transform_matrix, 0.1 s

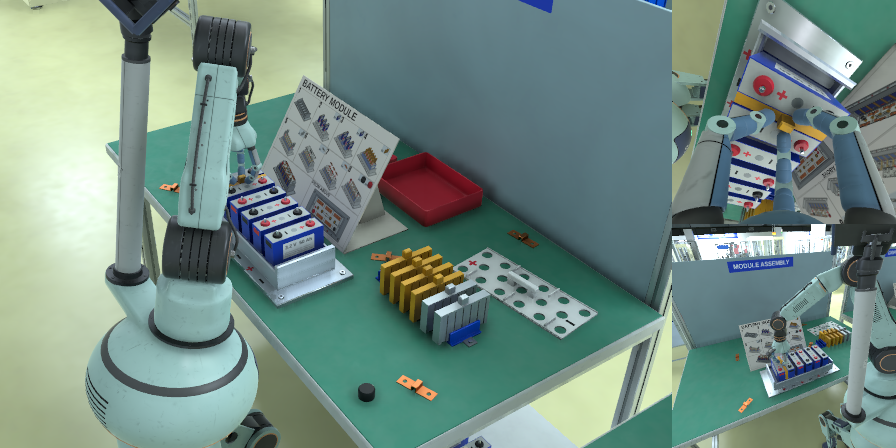R 238 373 133, 2 -1 -100, 100 -1 2, 25, tips 0 -21 146, 18 10 145, -17 10 146. Base. Camera -502 -1191 1153, 45 70 -56, 84 -54 0
matrix: 0.012 1.000 0.021 0.238 1.000 -0.011 -0.014 0.373 -0.013 0.021 -1.000 0.133; gripper: 0.025; thumb: 0.000 -0.021 0.146; index: 0.018 0.010 0.145; middle: -0.017 0.010 0.146
base: 0.000 0.000 0.000

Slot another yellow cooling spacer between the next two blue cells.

matrix: 0.012 1.000 0.021 0.238 1.000 -0.011 -0.014 0.373 -0.014 0.021 -1.000 0.133; gripper: 0.029; thumb: 0.000 -0.022 0.146; index: 0.019 0.011 0.146; middle: -0.019 0.011 0.146
